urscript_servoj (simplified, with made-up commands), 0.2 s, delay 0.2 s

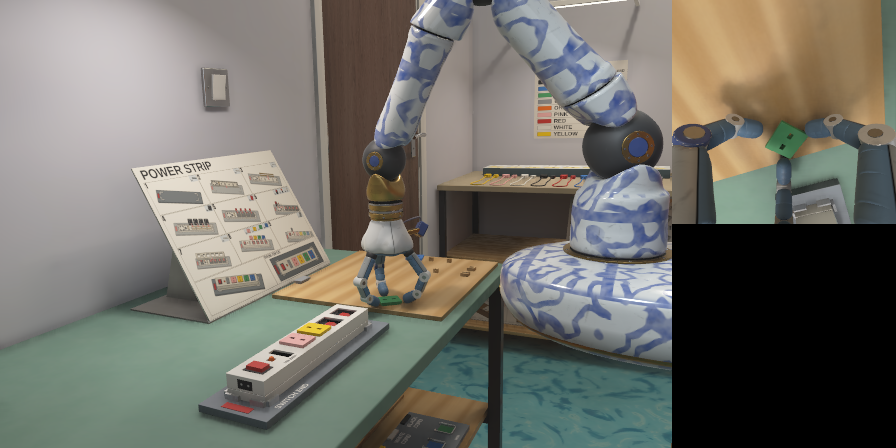R joints -28 33 -16 125 20 25 -133, 420 88 14, 0 0 -100, -62 78 0, 51, tips 0 -33 135, 29 17 135, -29 16 134. Torso joints 499. Base. Camera 10 1021 348, 47 -86 -19, -88 -47 -4
servoj([-0.4838, 0.5706, -0.2809, 2.1747, 0.3519, 0.4431, -2.3163])
rq_move(164)
set_thumb([0.000, -0.033, 0.135])
set_index([0.029, 0.017, 0.135])
set_middle([-0.029, 0.016, 0.134])
set_torso([0.499])
set_base([0.000, 0.000, 0.0000])

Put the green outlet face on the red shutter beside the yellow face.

servoj([-0.4807, 0.5735, -0.2773, 2.1752, 0.3540, 0.4381, -2.3183])
rq_move(180)
set_thumb([0.000, -0.028, 0.133])
set_index([0.025, 0.015, 0.133])
set_middle([-0.025, 0.014, 0.132])
